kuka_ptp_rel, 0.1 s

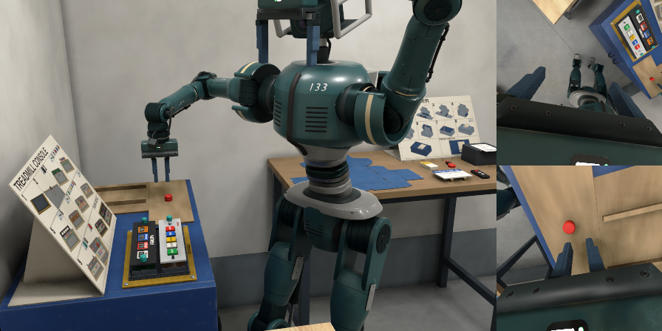R joints 98 108 -109 128 -99 82 -33, 261 -437 977, 1 1 -100, 82 -57 0, 24. L joints 157 29 -121 83 -36 106 -135, 379 172 1385, 0 0 -100, 0 -100 0, 110. Torso joints 468. Base. Camera 1129 798 1472, -68 -67 -30, -70 72 -2

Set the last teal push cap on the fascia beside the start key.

R: PTP_REL {A1 1.25, A2 4.34, A3 -0.29, A4 -1.02, A5 -0.37, A6 0.96, A7 -5.23}
L: PTP_REL {A1 -0.01, A2 0.09, A3 -0.03, A4 0.26, A5 -0.03, A6 -0.18, A7 0.08}
SET_torso({t1 1.1})
